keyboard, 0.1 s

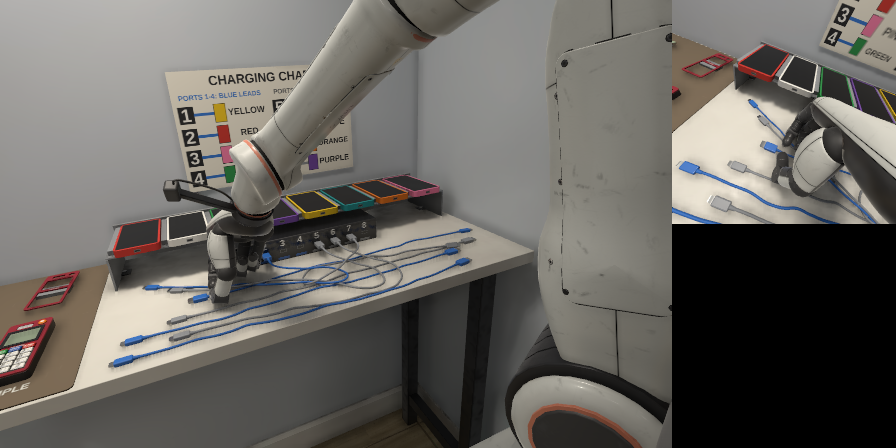R -239 344 580, -27 95 -15, -37 5 93, 2, tips 25 49 155, 26 84 156, 9 61 105, -14 57 94, -31 55 85. Base. Camera 343, -2 36 93, 100 7 0

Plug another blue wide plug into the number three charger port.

> f1
